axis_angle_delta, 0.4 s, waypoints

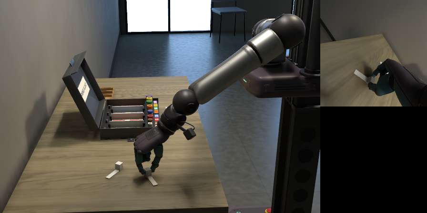R 517 406 24, 5 -16 -99, 96 29 0, 4, tips 15 33 124, 17 61 125, 6 44 67, -9 40 59, -21 39 53. Base. Camera 529 1523 671, -4 -93 -37, -100 5 -1

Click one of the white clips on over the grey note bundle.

position: 0.1 -0.2 0.8; gripper: 0.0; thumb: 0.2 1.8 -0.6; index: 0.2 -1.7 -0.6; middle: 0.0 0.1 -0.4; ring: -0.1 0.1 -0.2; little: 0.0 0.2 -0.2
base: 0.0 0.0 0.0
